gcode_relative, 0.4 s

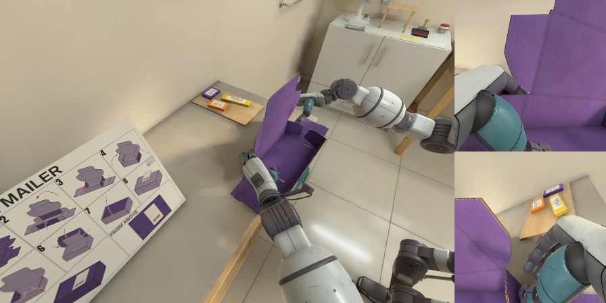R 763 -137 841, 2 85 -52, 100 -6 -5, 20, tips 21 38 153, 30 78 154, 6 78 155. L 746 115 828, 19 -79 -58, -93 4 -36, 64, tips 29 -20 153, 30 -105 154, 6 -104 154. Base. Camera 581 588 1416, 38 -56 -74, -82 -58 2

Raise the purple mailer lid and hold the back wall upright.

T1 G91 G1 X-0.9 Y56.9 Z-0.7 A10.6 B-0.7 C-0.3 S20.2
T2 G91 G1 X-0.3 Y-0.5 Z-0.1 A0.0 B0.0 C0.0 S84.8
T2 M100 (thumb) -4.5 7.4 -0.7
T2 M100 (index) 0.3 -2.2 0.1
